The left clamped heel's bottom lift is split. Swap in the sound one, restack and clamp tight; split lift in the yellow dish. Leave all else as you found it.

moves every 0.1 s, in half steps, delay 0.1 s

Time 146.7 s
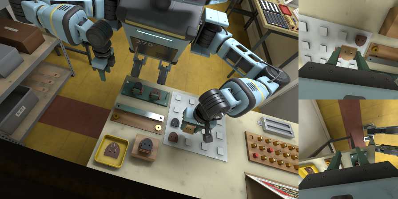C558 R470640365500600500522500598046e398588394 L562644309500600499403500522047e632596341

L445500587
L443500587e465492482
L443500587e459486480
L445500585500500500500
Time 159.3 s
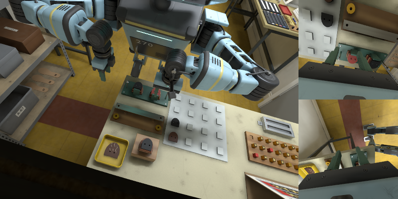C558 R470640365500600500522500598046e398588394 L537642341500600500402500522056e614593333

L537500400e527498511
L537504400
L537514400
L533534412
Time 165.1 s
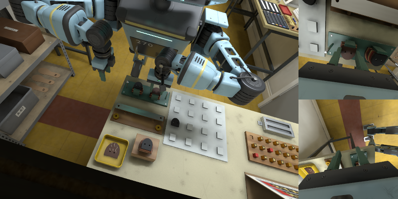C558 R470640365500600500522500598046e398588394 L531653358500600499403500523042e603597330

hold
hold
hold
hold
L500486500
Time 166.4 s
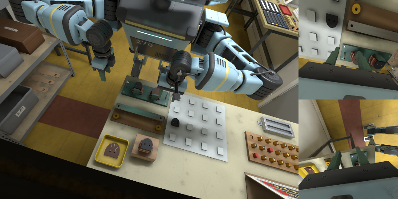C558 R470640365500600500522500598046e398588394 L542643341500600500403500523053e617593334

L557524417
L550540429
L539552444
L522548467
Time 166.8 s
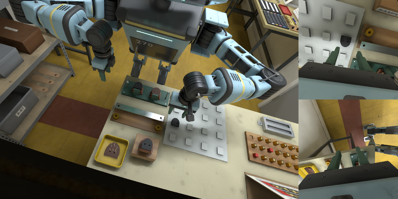C558 R470640365500600500522500598046e398588394 L554649324500600500403500523053e629598339

L509534485
L502516496500498500500
hold
hold
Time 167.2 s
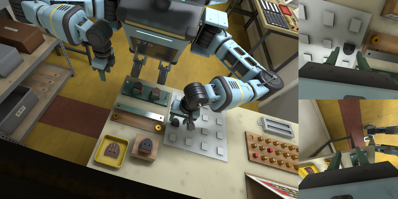C558 R470640365500600500522500598046e398588394 L556656320500600500403500522053e630602340

L498512502
L496524502e496504498
L496528500
L498522500
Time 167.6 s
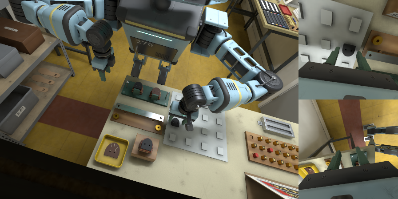C558 R470640365500600500522500598046e398588394 L555659321500600500402500522053e630602340

L500514502
hold
hold
L500500500500498500481
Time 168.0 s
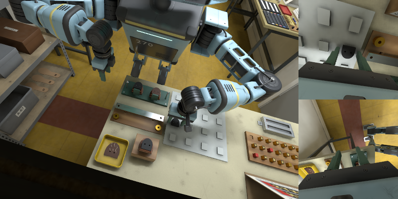C558 R470640365500600500522500598046e398588394 L555661321500600500402500522053e630603340

hold
hold
hold
hold
L500490500500500500494
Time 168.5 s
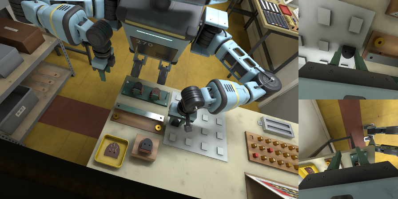C558 R470640365500600500522500598046e398588394 L555661321500600500402500521038e630604340

L498476500
L492454508
L485438523
L472434542
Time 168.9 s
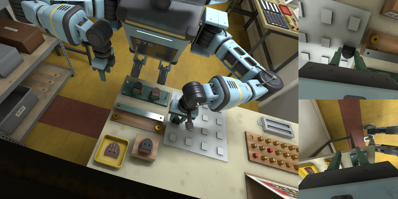C558 R470640365500600500522500598046e398588394 L554654322500600500402500521038e630601340

L459442560e469462486
L454464571500502500500
L450484575
L450496575
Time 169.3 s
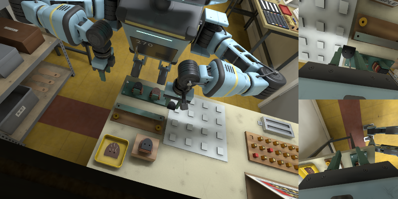C558 R470640365500600500522500598046e398588394 L545644336500600500402500522038e624594337

L450498575500500500500
L452500573
L456502565
L467508548
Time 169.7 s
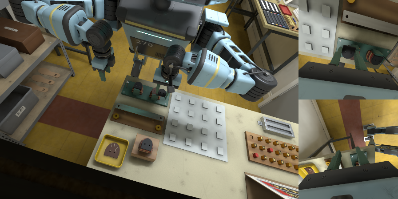C558 R470640365500600500522500598046e398588394 L535644352500600500402500522038e611593332

L482514531
L493520514
L498522504e498508498
L500514500e500504500
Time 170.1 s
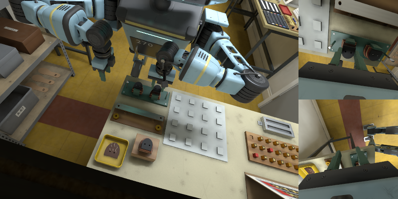C558 R470640365500600500522500598046e398588394 L531647358500600500402500522038e603594330

Le502500500
hold
hold
hold
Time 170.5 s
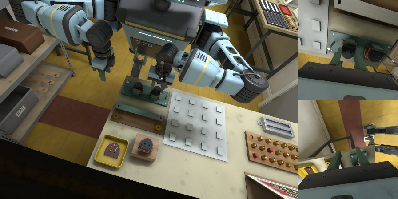C558 R470640365500600500522500598046e398589394 L531648358500600500402500522038e603594330

L498502500
L498504500
L498508500
L500510500
L500512500
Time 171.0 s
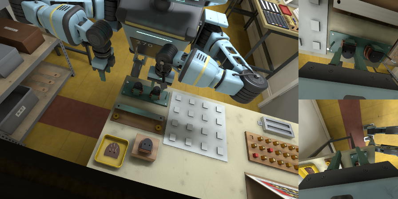C558 R470640365500600500522500598046e398588394 L531649358500600500402500522038e603595330

L500510500
L500506500
L500502500
hold
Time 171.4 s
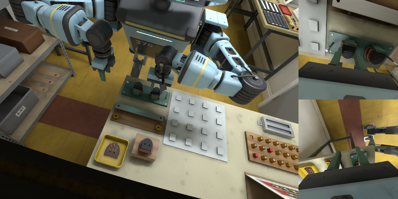C558 R470640365500600500522500598046e398588394 L531651358500600500402500522038e603596330

hold
L500502500500500500511
hold
hold
hold
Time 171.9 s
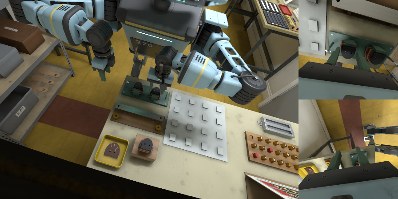C558 R470640365500600500522500598046e398588394 L531651358500600500402500522050e603596330

R506500496 L500490500
R513500489 L502474498
R529500478 L513462485
R550498463 L528456468
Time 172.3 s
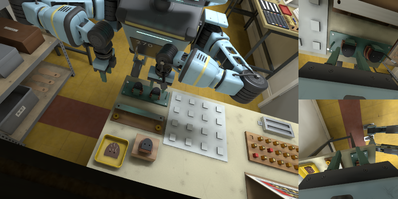C558 R472640363500600500522500598046e399588392 L531647358500600500403500522050e603595330

R565498450e559486439 L547464449
R573498446 L562482432
R575498444 L572498424
R573500444 L574502422
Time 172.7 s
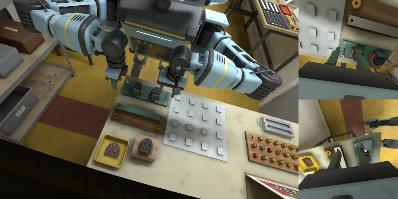C558 R486639353500600500522500598046e411586380 L542641345500600500403500522050e616592334

R573498444 L574500422e574508536
R573500444 L572500422e562504535
R571504446 L570500422500500500500e550504531
R569512448 L568502426
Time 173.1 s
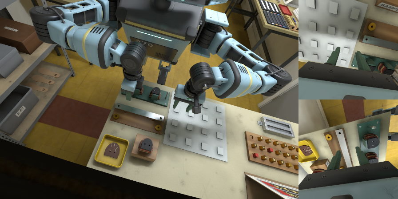C558 R502639340500600500522500598046e428586368 L558642328500600500402500522050e633595342

R556520457 L555500441
R536530472 L538500460
R519528485 L519500479
R508524494 L506500492
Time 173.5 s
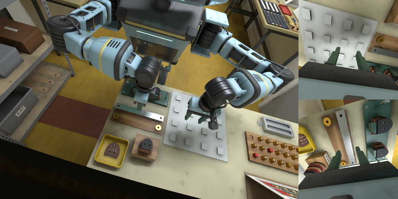C558 R513644332500600500522500598046e441589362 L569642316499600500403500522050e639596346

R502514498
hold
hold
hold
R498516502
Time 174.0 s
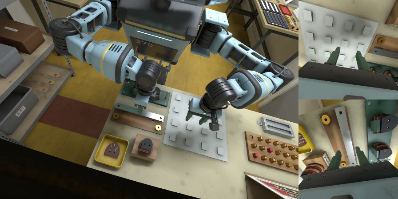C558 R514646332500600500522500598046e443590362 L569642315500600500402500522050e640596347

R498534502
R498556502
R498568502
R500558502
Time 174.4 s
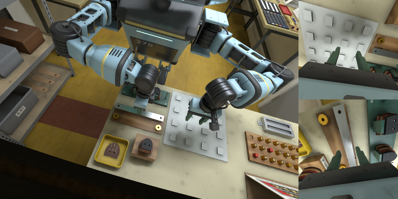C558 R513653332500600500522500598046e442594361 L569642316500600500403500522050e640596347

R500536500
R500516500
hold
hold
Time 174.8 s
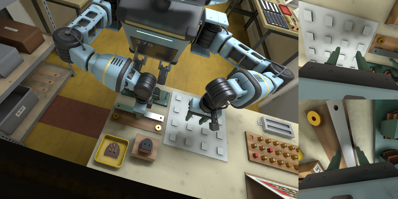C558 R513662332500600500522500598046e442599361 L569642316500600500403500522050e640596347

R500500500500500500474
hold
hold
hold
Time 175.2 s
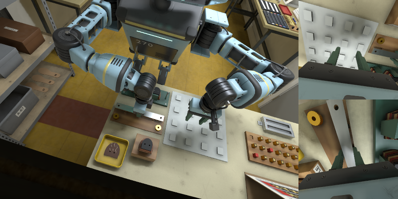C558 R513662332500600500522500598030e442599361 L569642316500600500403500522050e640596347

R500496500
R500484502
R502464508
R507434526e496456504
R513410545
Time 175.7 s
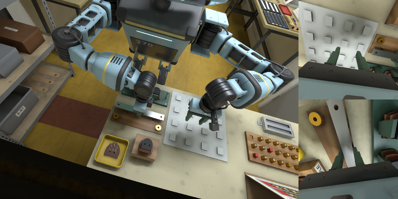C558 R513659333500600500522500598030e442598361 L569642315500600500403500522050e640596346

R518420565
R520442577
R521468581
R518488579
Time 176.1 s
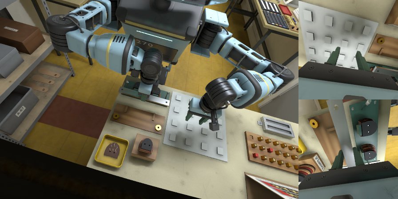C558 R517643346500600500522500598030e441587363 L569642316500600500402500522050e640596347

R516498565
R513500545
R507508524
R502516508
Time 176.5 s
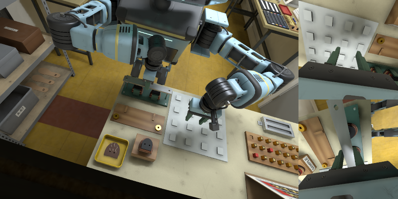C558 R520642360500600500522500598030e443586362 L569642316500600500402500522050e640596347

R500512502e498500500
hold
hold
hold
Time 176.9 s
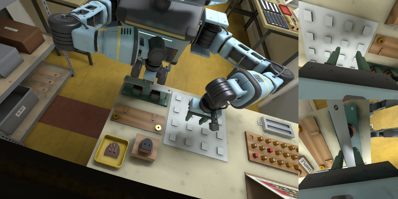C558 R520645361500600500522500598030e443586362 L569642315500600500402500522050e640596347

R500500498
R500502498
R500506500
R500508502
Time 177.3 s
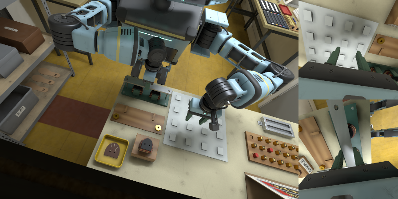C558 R520646361500600500522500598030e443587362 L569642315500600500402500522050e640596346

R500508502
R500508500
R500508500
R500510500
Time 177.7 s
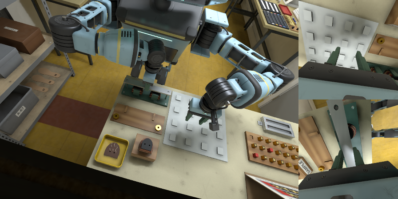C558 R520648361500600500522500598030e443588362 L569642315500600500402500522050e640596346

R500510500
R500508500
R500504500
hold
